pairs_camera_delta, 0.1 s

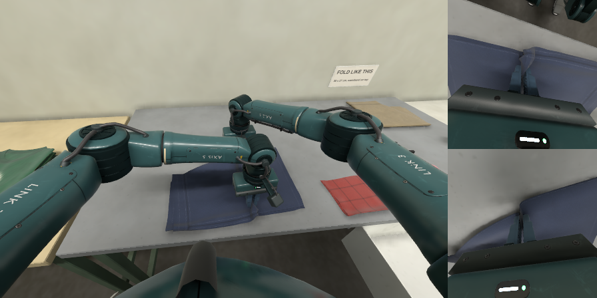R 54 20 682, 1 74 67, 99 -10 11, 6. L 84 161 525, 2 75 66, -99 12 -11, 7. Base. Head -6 42. Camera 1343, 0 -74 -67

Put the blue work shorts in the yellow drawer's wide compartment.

R: position x=+0 y=-16 z=-14 rotation rx=+0.0 ry=+0.0 rz=+0.1 grip=-1 | L: position x=+0 y=-16 z=-14 rotation rx=-0.1 ry=+0.0 rz=+0.0 grip=-2 | base forward=+0 left=+0 turn_left=+0.0
